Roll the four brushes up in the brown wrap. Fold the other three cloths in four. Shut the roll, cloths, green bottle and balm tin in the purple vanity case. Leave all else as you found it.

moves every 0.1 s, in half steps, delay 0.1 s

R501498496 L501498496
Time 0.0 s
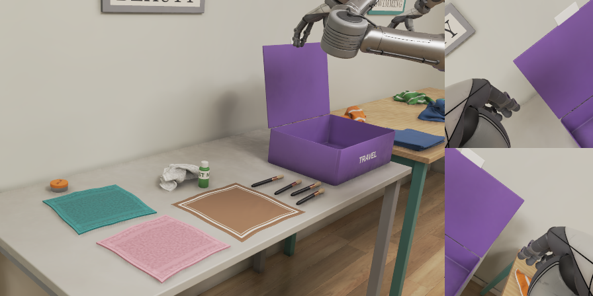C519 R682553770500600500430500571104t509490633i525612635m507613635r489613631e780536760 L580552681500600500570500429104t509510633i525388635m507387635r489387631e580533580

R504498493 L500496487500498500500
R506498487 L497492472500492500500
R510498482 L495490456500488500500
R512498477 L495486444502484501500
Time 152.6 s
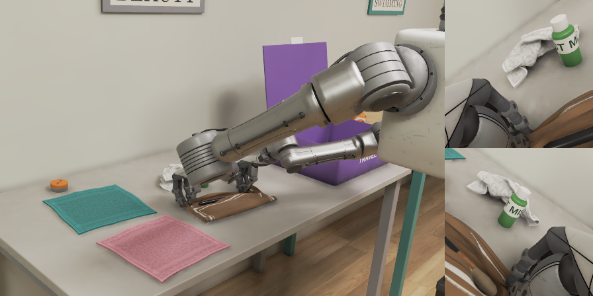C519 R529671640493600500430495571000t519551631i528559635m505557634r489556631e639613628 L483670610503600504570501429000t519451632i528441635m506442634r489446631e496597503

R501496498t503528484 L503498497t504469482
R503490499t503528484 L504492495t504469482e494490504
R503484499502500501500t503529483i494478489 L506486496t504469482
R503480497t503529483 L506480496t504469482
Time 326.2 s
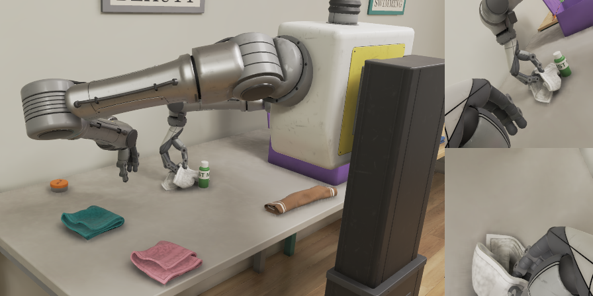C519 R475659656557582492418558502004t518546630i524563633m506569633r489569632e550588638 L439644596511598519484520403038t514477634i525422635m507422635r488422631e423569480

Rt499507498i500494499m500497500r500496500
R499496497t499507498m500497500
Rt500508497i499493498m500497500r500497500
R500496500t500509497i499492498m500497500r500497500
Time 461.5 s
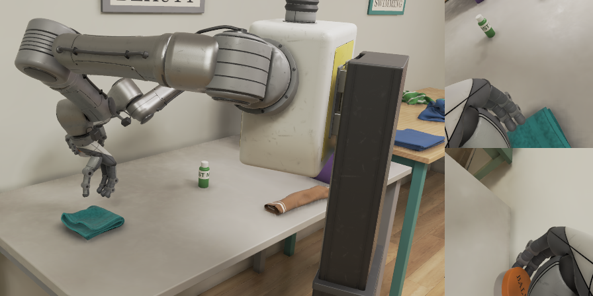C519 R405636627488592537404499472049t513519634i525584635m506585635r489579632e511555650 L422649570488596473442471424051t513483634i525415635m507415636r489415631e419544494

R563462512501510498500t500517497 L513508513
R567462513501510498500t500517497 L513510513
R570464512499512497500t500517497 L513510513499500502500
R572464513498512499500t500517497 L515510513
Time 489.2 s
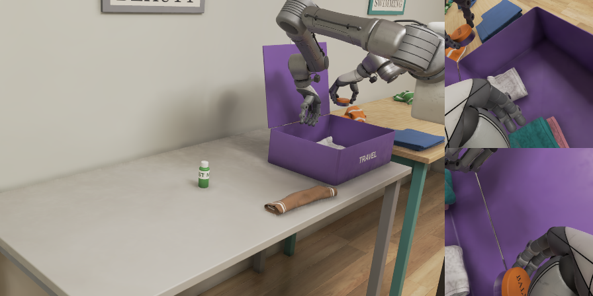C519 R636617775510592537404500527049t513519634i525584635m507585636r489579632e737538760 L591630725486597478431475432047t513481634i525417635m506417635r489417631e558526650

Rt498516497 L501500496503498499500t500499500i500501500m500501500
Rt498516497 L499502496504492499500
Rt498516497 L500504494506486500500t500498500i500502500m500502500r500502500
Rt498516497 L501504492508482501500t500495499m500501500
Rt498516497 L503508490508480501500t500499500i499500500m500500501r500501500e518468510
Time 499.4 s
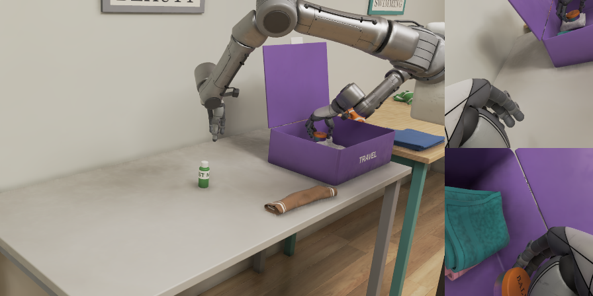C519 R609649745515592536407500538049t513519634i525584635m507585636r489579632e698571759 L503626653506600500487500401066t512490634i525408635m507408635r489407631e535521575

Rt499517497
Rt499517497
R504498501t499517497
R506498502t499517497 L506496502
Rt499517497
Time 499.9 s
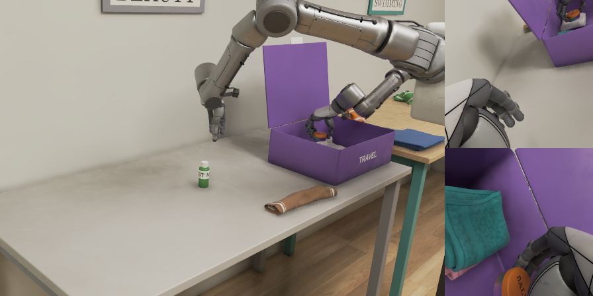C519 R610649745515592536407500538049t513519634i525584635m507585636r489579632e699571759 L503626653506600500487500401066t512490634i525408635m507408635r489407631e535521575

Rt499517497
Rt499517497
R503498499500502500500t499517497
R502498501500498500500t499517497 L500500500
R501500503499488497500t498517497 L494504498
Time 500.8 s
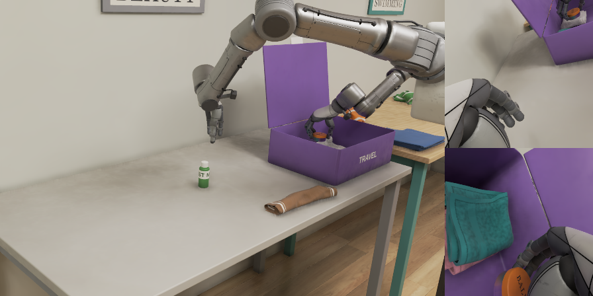C519 R609650747513592537403504523049t513519634i525584635m507585636r489579632e701567760 L500629652506600499487500401066t512490634i525408635m507408635r489407631e534526575

R500512506497474495500t498517497 L483524494e494542504
R500514506499480496500t498517497 L487524496e495544503
R501516504499486496500t498517497 L490526497e495546503
R499522502499490497500t498517497 L492532498e496546507
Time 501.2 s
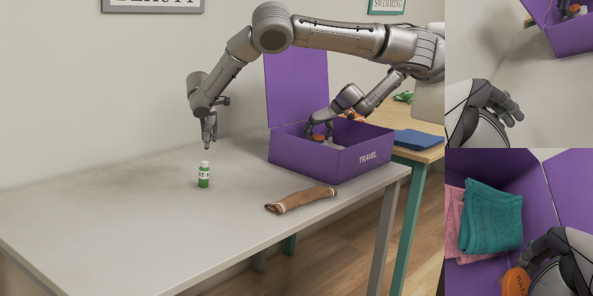C519 R608654748510592539401509506049t513519634i525584635m507585636r489579632e701565761 L496635651507600499487500401066t512490634i525408635m507408635r489407631e533535574

R499526502501494498500t498517497 L492534498
R500526500500494500500t498517497 L496532499
R502518501t498517497 L498522499
Rt498517497
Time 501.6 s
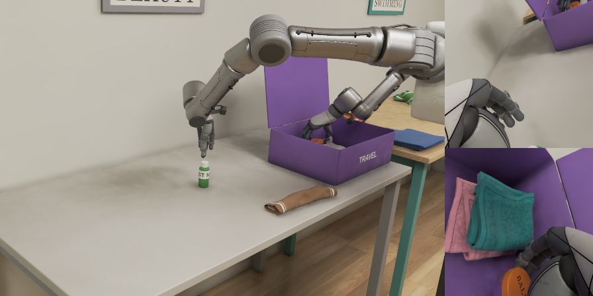C519 R608658749509592539400510501049t513519634i525584635m507585636r489579632e701568760 L494642651507600499487500401066t512490634i525408636m507408635r489407631e532541575

R503500499500500500500t498517497
Rt498517497
Rt498517497
R502500501t498517497 L502500501
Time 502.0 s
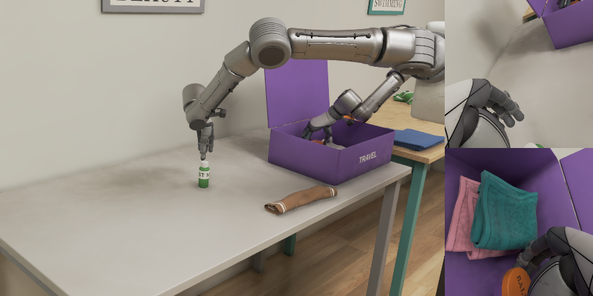C519 R608659749509592539400510501049t513519634i525584635m507585636r489579632e700569760 L494643651506600500487500401066t512490634i525408635m507408635r489407631e532541575

R502502501t498517497 L502506501
R502506501t498517497 L502512501
R503508499t498517497 L500516500m500501500
R503510499t498517497 L499520502m500501500r500501500
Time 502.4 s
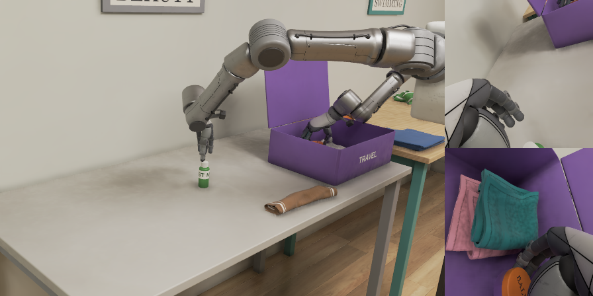C519 R608660749510592539400510501049t513519634i525584635m507585636r489579632e700570760 L494645651506600499487500401066t512490634i525408635m507408635r489407631e532544576

R502512501t498517497 L499522502t500495500i500503500
R502512501t498517497 L501524503t500499500i500501500m500501500r500502500
R502512501t498517497 L502524501t500497500i500502500m500502500r500501500
R503510499t498517497 L502522501t500501500m500501500
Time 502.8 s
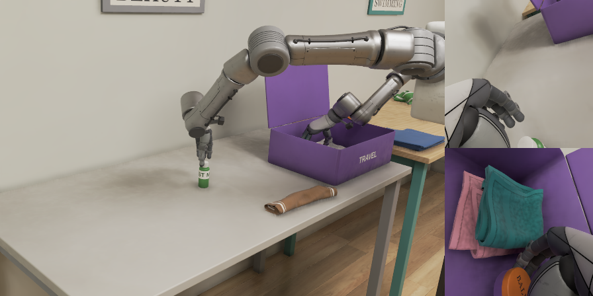C519 R608663749510592539400510501049t513519634i525584635m507585636r489579632e700572759 L493650652507600499487500401062t512488634i525410636m507409635r489409631e532548578

R503508499t498517497 L502522501t500499500i500502500r500501500
R503508499t501518497i499489499m500493499r500499500 L502520501t500494499i500504500m500502500r500502500
R502508501t501518497 L503522499t500499500i500501500m500501500
R502506501t501518497 L504520499t500497500i500503500m500502500r500502500
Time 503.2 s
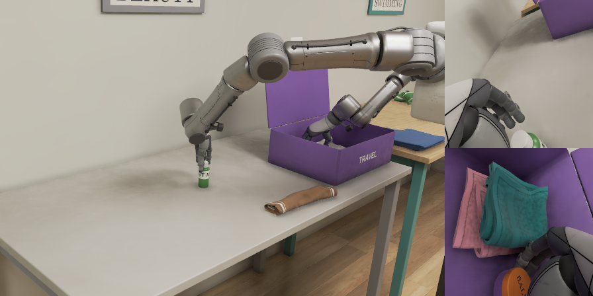C519 R608665749510592539400510501049t513519634i525584635m507585636r489579632e700573758 L493655652507600499487500401057t513485634i525413636m507411635r489410631e533553580

R503506499t501519496 L503518499t500501500i500499500
R503504499t501519496 L503514499t500499500i500501500m500503500r500502500
R503502499t501519497 L503508499t500497500i500502500m500501500r500502500
Rt501518497r500499500 L502500501t500499500i500501500r500501500
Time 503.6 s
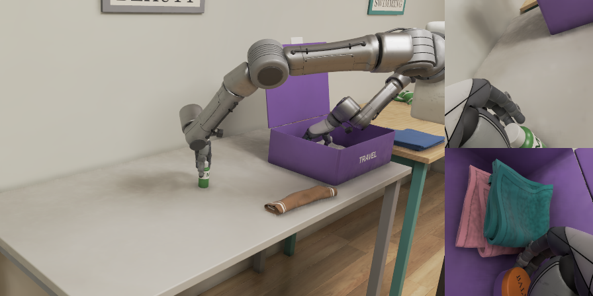C519 R608667749510592539400510501049t513519634i525584636m507585636r489578631e700574758 L493659652507600500487500401055t513485634i525413636m507413635r489412631e533556580

Rt501518497 Lm500501500r500501500
Rt501518497 Lt500499500i500501500r500501500
Rt501517497 Lt500500499i500501500r500504500
Rt501516497i499490498 Lt500495500i500503500m500501500
Rt501516497 Lt500499500i500501500r500501500
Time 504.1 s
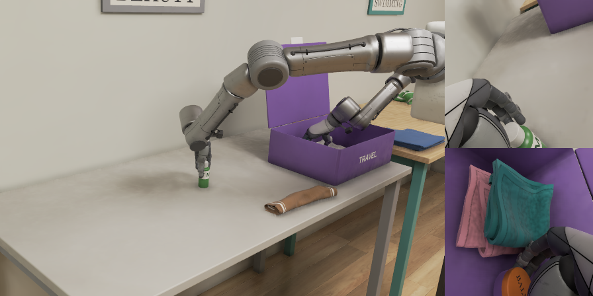C519 R608667749509592539400510501049t513519634i525584636m507585636r489577631e700575758 L493660652506600500487500401051t513482634i525416636m507414635r489416631e533556580

Rt501516498 Li500501500r500501500
Rt501517498 Lt500501500m500502500
Rt501517497 Lt500499500i500501500m500501500
Rt501514498i499492499m500495499r500501500 Lt501496500i500505500m500504500r500504500
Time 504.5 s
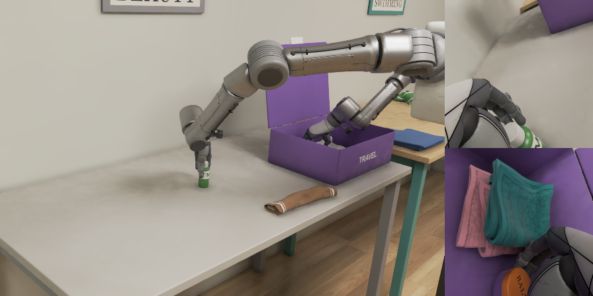C519 R608667749509592539400510501049t513519634i525583635m507585636r489577631e700574758 L493659652506600500487500401049t513481634i525417636m507416635r489417631e533556580

Rt500507499i500496500m500497499r500504500 Li500504500m500505500
Rt500500499i500499500m500499499r500507500 Lt500499500i500501500m500501500
Rt500499500i499500500 Lt500494499i500503499m500501499
Lt500499500i500501500m500502500
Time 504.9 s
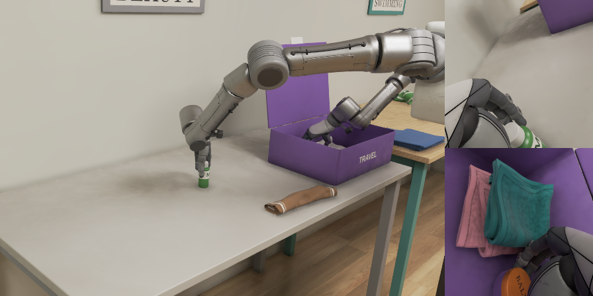C519 R608667749509592539400510501052t513517634i525584635m507585635r489583631e700574758 L493659652506600500487500401042t514478634i525421635m506419635r489420631e533556580

Rt500499500i500501500m500499500r500503500 Lt500496500i500503500r500504500
Rt500499500i500503500m500502500r500503500 Lt500502500i500499500m500500501r500501500
Rt500499500r500503500 Lt500498500i500503500m500502500r500503500
Rt500499500i500503500m500502500 Lt499500500i500501500m500501500
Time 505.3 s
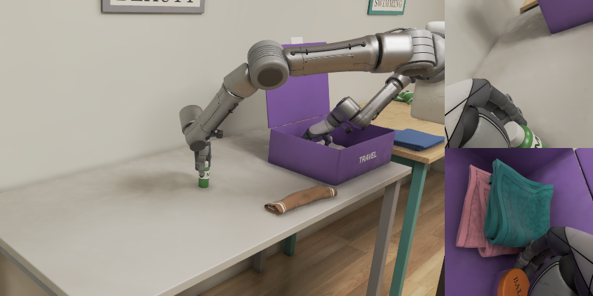C519 R608667749509592539400510501056t513515634i525587635m507586635r489587631e700574758 L493659652506600500487500401037t514476634i525423635m506421635r489423631e533556580

Ri500501500 Lt500493499i500504499m500502499
Lt500499500i500501500m500502500
Ri500499500 Lt500498500i500501500m500501500
Lt500493499i499505500m500502500r500504500
Rt500499500i500501500m500501500r500501500 Lt500491498i499505499m500502499
Rt500498500i500502500m500503500r500503500 Lt500493499
Lt500494499i500505499m500502500r500503500
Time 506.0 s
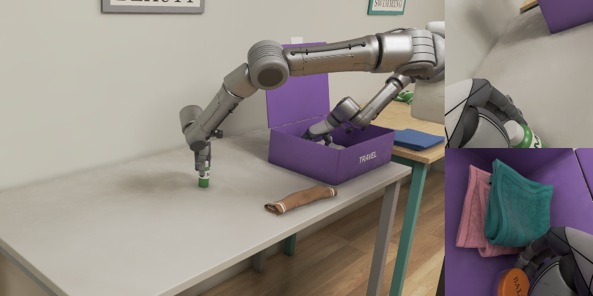C519 R608667749509592539400510501057t513514634i525587635m507587635r489588631e700574758 L493659652506600500487500401031t515472634i525425635m506425635r489428631e533556580

Lt500494499i500506499
Rt500499500i500501500 Lt500494499m500502500
Rt500498500i500502500m500502500r500502500 Lt500492499i499507499
Ri500502500 Lt500490498i499508499m500502500
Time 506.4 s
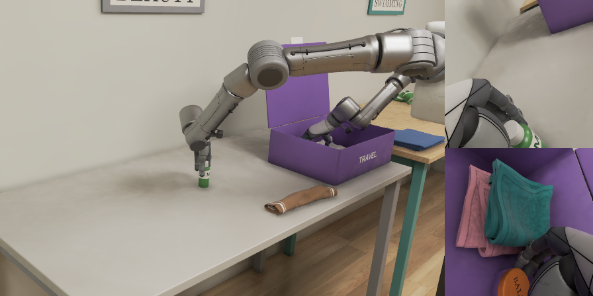C519 R608667749509592539400510501061t512512634i525589635m507590635r489590631e700574758 L493659652506600500487500401030t515472634i525426635m506426635r489430631e533556580

Rm500501500 Lt500489497i499508498
Rt500499500 Lt500488497i499509498m500504499r500502500
Lt500488497i499510498
Lt500488497
Lt500488497
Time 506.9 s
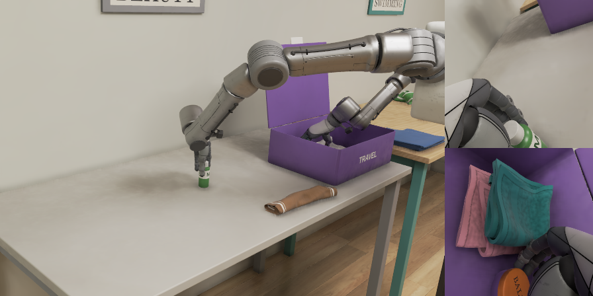C519 R608667749509592539400510501064t512511634i525590635m507591635r489592631e700574758 L493659652506600500487500401029t515471634i525426636m506427635r489432631e533556580

Lt500487497
Lt500487497
R504486501e492482506 L504488499t500487497
R506468502e497472510 L504474499t500487497
R506450502 L503458499t500487497
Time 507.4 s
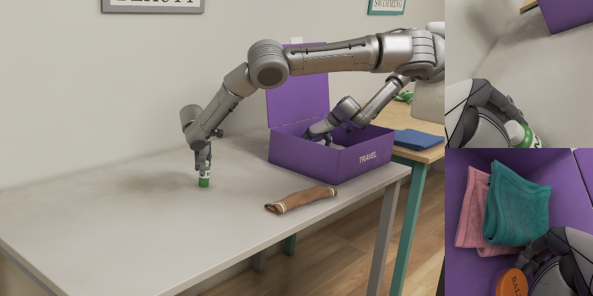C519 R608663749509592539400510501064t512511634i525590635m507591635r489592631e700571759 L493656652506600500488500401028t515471634i525426636m506427635r489432631e533554580

R506438500t500499500i500501500m500501500 L503450499t500488497
R506430500498502499500 L503448499t500486496i499511497
R506426496496504499500i500501500r500501500 L503450497t500484496i499512497m500504499
R504420489492508499500t500498500i500502500m500502500r500502500e498438512 L502452492t501483496
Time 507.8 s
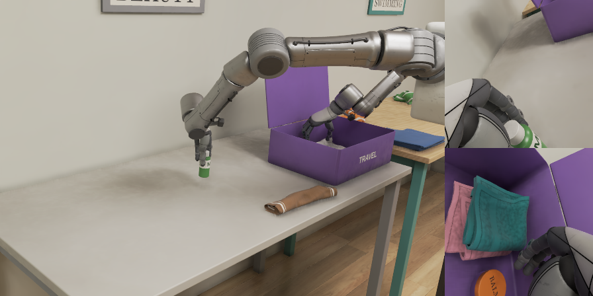C519 R609650749510592538400510502065t512510634i525591635m507592635r489592631e702562762 L493648652506600500487500401028t515471634i526426636m506427635r489432631e532546577

R502412480485514501500t500499500m500501500 L502450486t500484496
R501410471482518503500t499497500i500504500m500503500r500503500 L504450480t500484496
R502414467480520502500t500499500i500501500m500501500r500501500 L502452480t500484496
R501430465481518500500t500497500i500502500m500503500r500503500 L500458479t500484496
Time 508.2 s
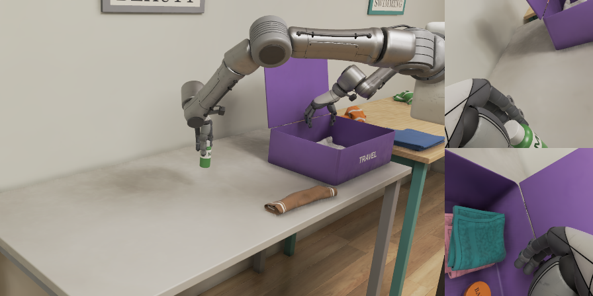C519 R609632743512596525401509513070t512508634i525594636m507594635r489595631e703550764 L493638648506600500488500401028t515471634i526426636m506427635r489432631e533538572

R497448465483518501500r500502500 L500464481t500484496
R490466459487516500500e473486498 L499468483t500484496
R483476455487514500500i500501500e461492496 L499470485t500484496
R475480448489514501500e447496493 L499472483t500484496
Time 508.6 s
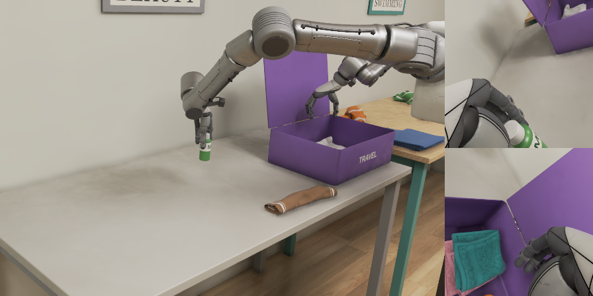C519 R606624734514598513403510523073t511506634i525595636m507596635r489597631e699546763 L492631644506600500488500401028t515471634i526426636m506427635r489432631e534533569

R469484440489514501500e440508489 L499476483t500484496
R463482433490514499500e435506487 L495472482t500484496
R458486428490514499500e426510482 L497474484t500484496
R455490424489514501500e419516476 L499480483t500484496
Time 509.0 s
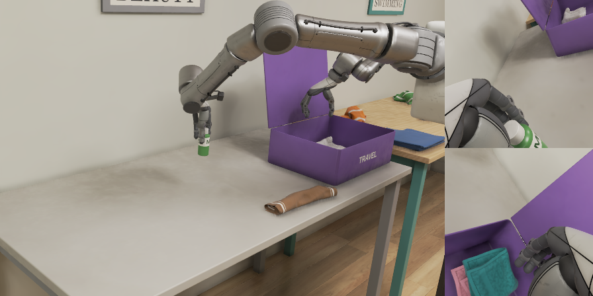C519 R598621720515599504406513533074t511506634i525596636m507596635r488597631e686548761 L491627641506600500487500401028t515471634i526426636m506427635r489432631e535531565

R453486424491514501500e419512472 L497476484t500484496
R456490423491514501500e420514468 L497482482t500484496
R456490421493512502500 L499482485t500484496
R460492424495512503500 L498484487t500484496
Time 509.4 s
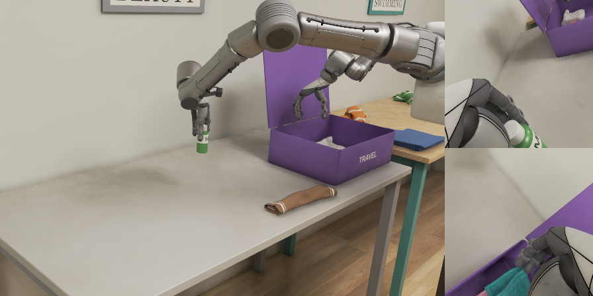C519 R588619703515599496410515541074t511506634i525596636m507596635r489597631e669550755 L490623637506600500487500401028t515471634i526426636m506427635r489432631e535528563

R463494425495512503500 L498486487t500484496
R467498426495512503500 L498488487t500484496
R471502427497512503500e435518454 L499490489t500484496
R474506424499512504500e436520450 L501490490t500484496
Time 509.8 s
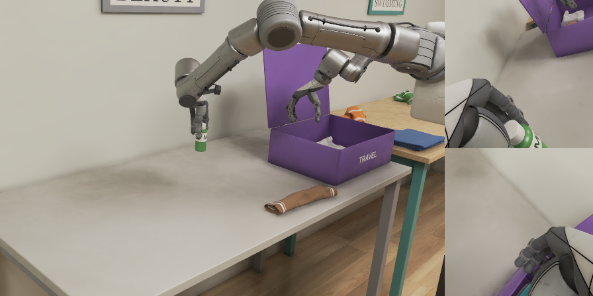C519 R579619687513599492414515549074t511506634i525596636m507596635r489597631e655554746 L489621635506600500487500401028t515471634i526426636m506427635r489432631e536527561

R475512422499512504500e436524444 L501490490t500484496
R476518419498512506500e438530438 L499490489t500484496
R476522419498512506500e443534435 L499492489t500484496
R480528418499512504500e446534432 L501492490t500484496
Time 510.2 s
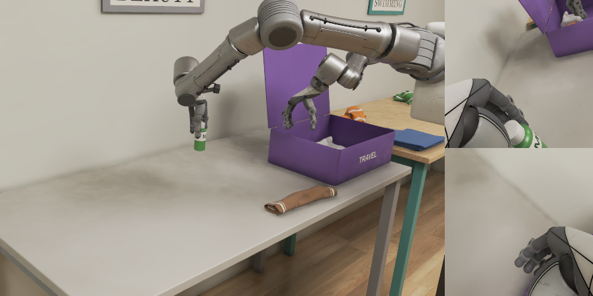C519 R572623668509599490419513557074t511506634i525596636m507596635r489597631e642560733 L488620632506600500487500401028t515471634i526426636m506427635r489432631e536527560

R484530419499512504500 L501492490t500484496
R486532422498512506500 L501494492t500484496
R488532427498510506500 L502494494t500484496i498513497
R494534433501510504500 L503494497t501484496
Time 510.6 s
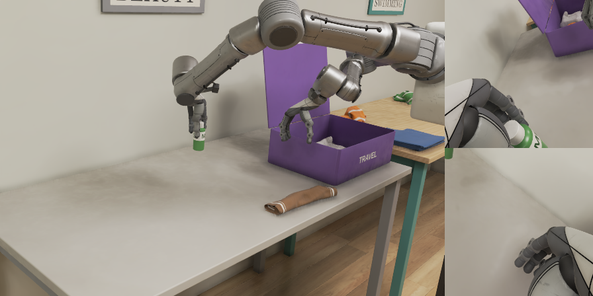C519 R569630654506599489423512563074t511506634i525596636m507596635r489597631e633568719 L487619631506600500487500401028t515471634i526426636m506427635r489432631e537526559

R501536439501510504500 L503494497t501484496
R505536445501508504500e480528445 L503496497t501484496
R510538451503508505500e479512449 Lt501484496
R515544452506506506500e481512448 Lt501484496
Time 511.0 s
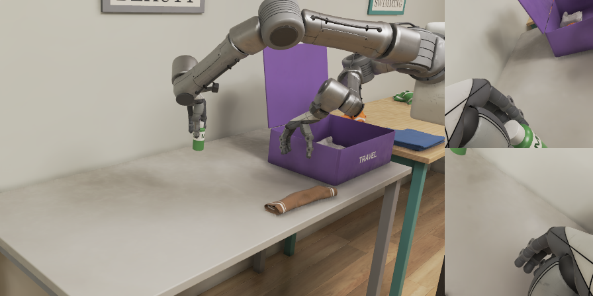C519 R569639641502600490428508569074t511506634i525596636m507596635r489597631e628573708 L487619630506600500487500401028t515471634i526426636m506427635r489432631e537526559

R519548454508506509500e488524448 Lt501484496
R519544462508506509500 Lt501484496i498513496
R516536470506504508500 Lt501484496
R512520483 Lt501484496
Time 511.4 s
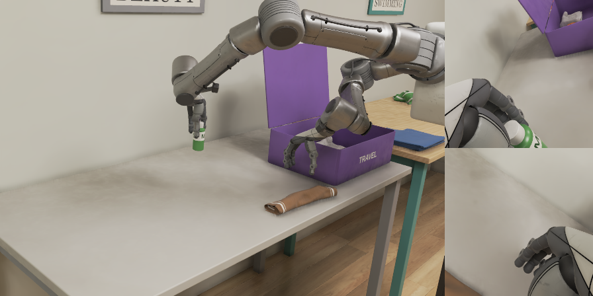C519 R572648634497600495430501571074t511506634i525596636m507596635r489597631e627579698 L487619630506600500487500401028t515471634i526427636m506427635r489432631e537526559

R506506494501500503500 Lt501484495m500503499
R504500501 Lt501484495
Lt501484495
Lt501484496
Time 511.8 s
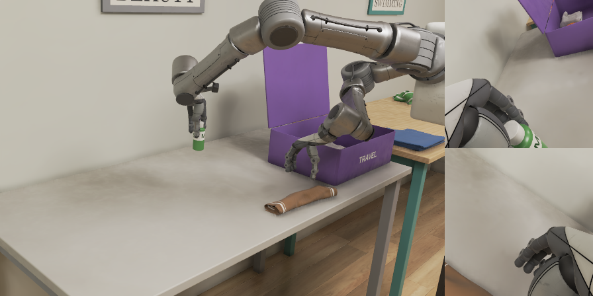C519 R572649633496600496430500571074t511506634i525596636m507596635r489597631e627580697 L487619630506600500487500401028t515471634i526427636m506427635r489432631e537526559

Lt501484496
Lt501484496
L504496499t501483496
Lt501483496
Lt501483496
Lt501484495
Lt500484495
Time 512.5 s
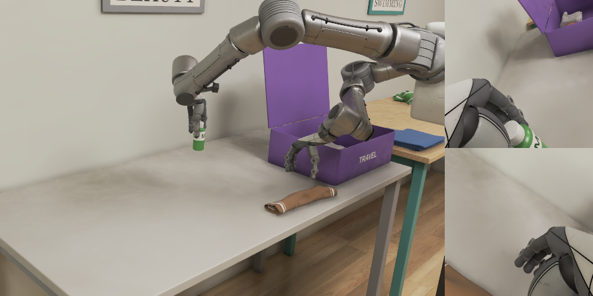C519 R572649633496600496430500571074t511506634i525596636m507596635r489597631e627580697 L487619630506600500487500401028t515471634i526427636m506427635r489432631e537526559

R504502499t500499500 Lt500484495
R505510497 Lt500484496
R508518496t500499500i500501500m500501500r500501500 Lt500484496
R508524494t500499500e512532489 Lt500484496
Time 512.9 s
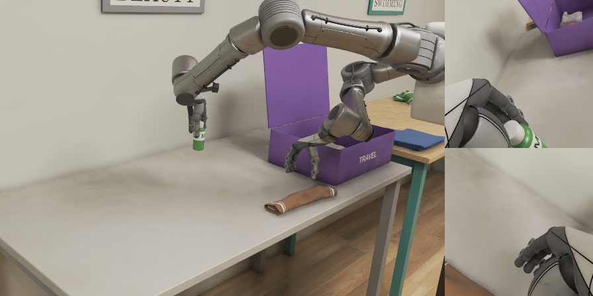C519 R572650633496600496430500571074t511506634i525596636m507596635r489597631e627581696 L487619630506600500487500401028t515471634i526427636m506427635r489432631e537526559

R509530492t500499500i500502500m500502500r500502500e519544487 Lt500484496
R511534493t500499500e517542487 Lt500483496
R510534495e519542487 Lt500483496
R508532496e525548487 Lt500483496
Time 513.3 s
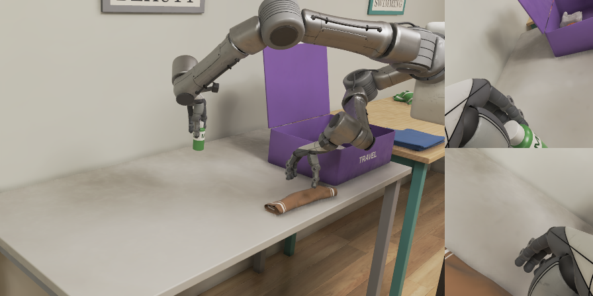C519 R574657631496600496430500571077t511505634i525598636m507598635r488598631e631590694 L487619630506600500487500401028t515471634i526427636m506427635r489432631e537526559

R505532497e528550486 Lt500484496
R504532499e525542487 Lt500484495
R504530499e519534487 Lt500484495
R504530499e521534486 Lt500484495
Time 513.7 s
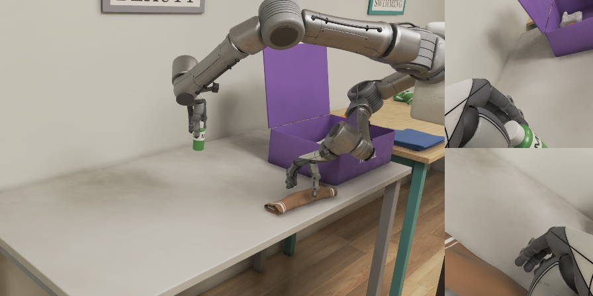C519 R574664631496600496430500571077t511505634i525598636m507598635r488599631e636599692 L487619630506600500487500401028t515471634i526427636m506427635r489432631e537526559

R503526499e521534486 Lt500484496
R502520501 Lt500484496
R504514501 Lt500484496
Lt500484496
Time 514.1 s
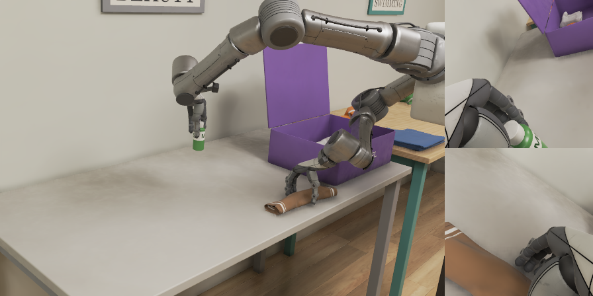C519 R574670631496600496430500571077t511505634i525598636m507598635r488599631e640604690 L487619630506600500487500401028t515471634i526427636m506427635r489432631e537526559

Lt500484496
Lt500484496
Lt500484496
Rt500501500i500498500m500498500r500498500 Lt500484496
Rt500504500 Lt500484496
Rt500499500i500500499m500499500r500499500 Lt500484496
Rt500499500i501500500 Lt500484496
Rt500501500i500498500m500497500r500498500 Lt500484496
Rt500504500i500497500m500499500 Lt500484496
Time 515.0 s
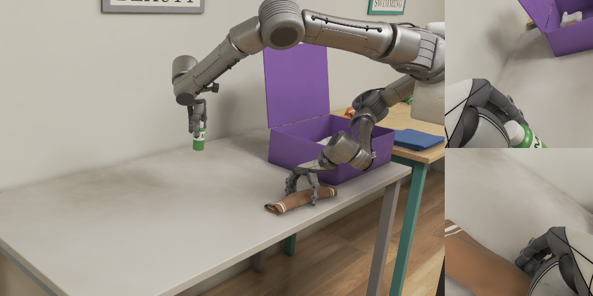C519 R574670631496600496430500571071t512508634i525594635m507595635r489595631e640604690 L487619630506600500487500401028t515471634i526427636m506427635r489432631e537526559

Rt500499500i500499500r500499500 Lt500484496
Rt500501500i500499500m500499500r500499500 Lt500484496
Rt500505500i500496500m500498500r500496500 Lt500484496
Rt500499500i500499500m500499500r500499500 Lt500484496
Rt500501500i500498500m500497500r500497500 Lt500484496
Rt500502500i500498500m500499500 Lt500484496
Rt501511499i500493500m500497500 Lt500484496
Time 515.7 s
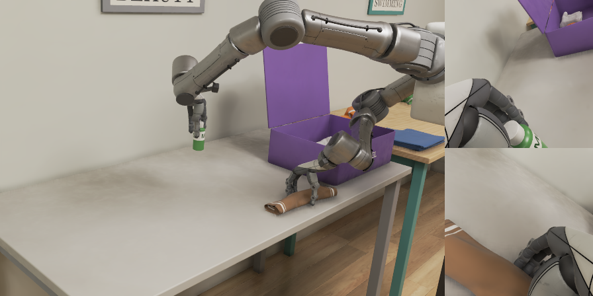C519 R574670631496600496430500571068t512508634i525592635m507593635r489593631e640604690 L487619630506600500487500401028t515471634i526427636m506427635r489432631e537526559

Rt500500499i500499500m500499500 Lt500484496
Rt500501500i500499500m500496500r500497500 Lt500484496
Rt500502500i500498500m500499500r500495500 Lt500484496m501503499
Rt501510500i500494500m500498500r500493500 Lt500484496i498513496
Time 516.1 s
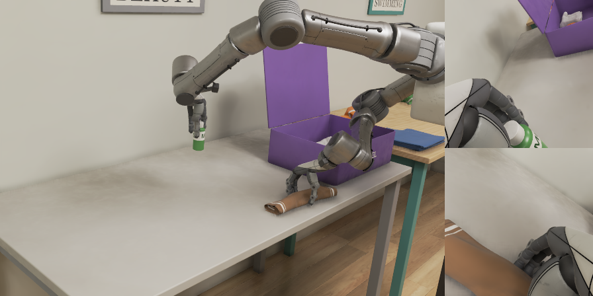C519 R574670631496600496430500571061t512512634i525589635m507590635r489590631e640604690 L487619630506600500487500401028t515471634i526427636m506427635r489432631e537526559

Rt501515499i499492500m500498500 Lt500484496
Rt501519497i499489499m500494499r500496500 Lt500484496m500502499
Rt501514498i499491499m500493500r500496500 Lt500483496
Rt501516497i499488498m500493499r500495500 Lt500483496
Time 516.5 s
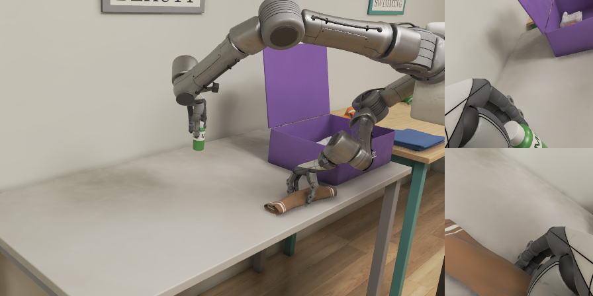C519 R574670631496600496430500571046t514523633i525584635m507586635r489584632e640604690 L487619630506600500487500401028t515472634i525427635m507427635r489432631e537526559

R502500501t500512498i500490499m500495500r500497499 Lt500483496
Rt500509498i500491499m500494499r500497499 Lt500484496
Rt500507499i500492499m500496500 Lt500484496
Rt500511497i499490498m500495499 Lt500484496
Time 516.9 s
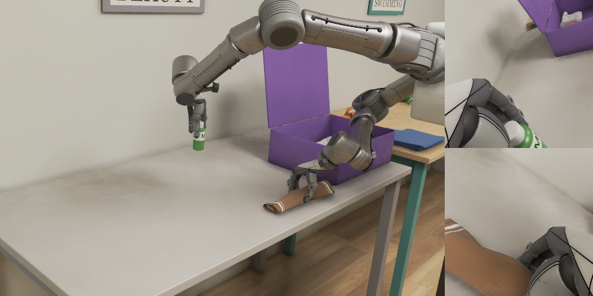C519 R574670631495600496430500571029t516532632i525576635m507579634r489581631e640604690 L487619630506600500487500401028t515471634i525427635m507427635r489432631e537526559

Rt500513497i499489498 Lt500484496
Rt501514496m500495499 Lt500484496
Rt501514496i499488497 Lt501484496
Rt501514496 Lt501484496
